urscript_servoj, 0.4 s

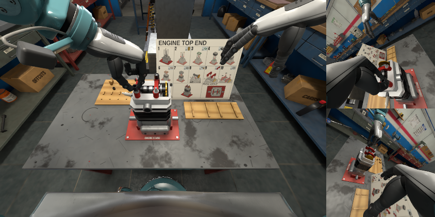R joints 124 67 -79 117 115 -76 -4, 431 -216 329, 0 0 -100, 50 87 0, 96, tips 16 -12 123, 21 105 124, 4 106 126. L joints 126 48 -88 128 101 -62 24, 405 78 287, 0 0 -100, -50 87 0, 3, tips 16 -34 124, 16 -58 125, 7 -45 62. Torso joints 212. Base. Head 0 55. Camera 181 0 495, 57 0 -82, 0 -100 0
servoj([2.1572, 1.1718, -1.3778, 2.0466, 2.0158, -1.3241, -0.0714]) # right
rq_move(0) # right
set_thumb([0.016, -0.012, 0.123]) # right
set_index([0.021, 0.105, 0.124]) # right
set_middle([0.004, 0.106, 0.126]) # right
servoj([2.2069, 0.8352, -1.5304, 2.2295, 1.7610, -1.0754, 0.4245]) # left
rq_move(248) # left
set_thumb([0.016, -0.034, 0.124]) # left
set_index([0.016, -0.058, 0.125]) # left
set_middle([0.007, -0.045, 0.062]) # left
set_torso([0.212])
set_base([0.000, 0.000, 0.0000])
set_head([0.0014, 0.9589])

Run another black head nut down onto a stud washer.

servoj([2.1580, 1.1723, -1.3772, 2.0460, 2.0168, -1.3251, -0.0720]) # right
rq_move(1) # right
set_thumb([0.016, -0.013, 0.123]) # right
set_index([0.021, 0.106, 0.124]) # right
set_middle([0.004, 0.107, 0.126]) # right
servoj([2.0183, 0.7620, -1.3965, 1.9926, 2.1140, -1.2059, -0.4090]) # left
rq_move(255) # left
set_thumb([0.017, -0.044, 0.121]) # left
set_index([0.017, -0.050, 0.123]) # left
set_head([-0.0007, 0.9600])
